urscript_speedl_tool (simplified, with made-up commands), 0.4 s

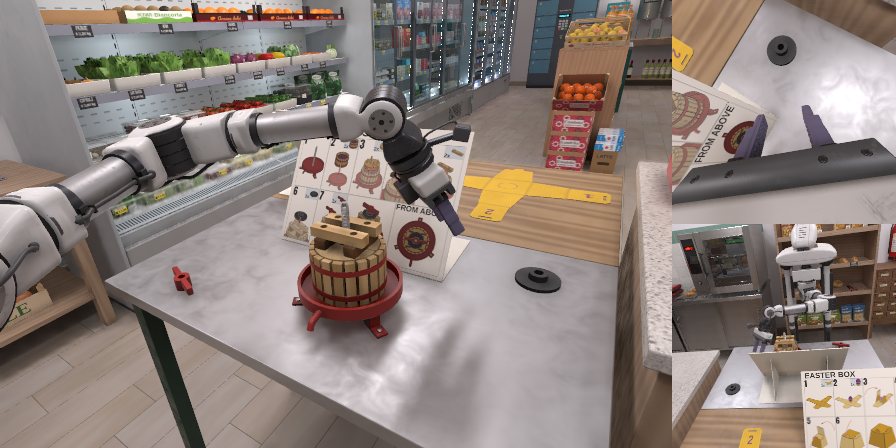R 174 296 605, 50 86 8, 17 0 -99, 49. Camera 449, -3 43 90, 100 7 0

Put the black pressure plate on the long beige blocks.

speedl(in_tool([0.147, 0.040, 0.228, 0.35, 0.02, -0.57]), a=5)
rq_move(125)
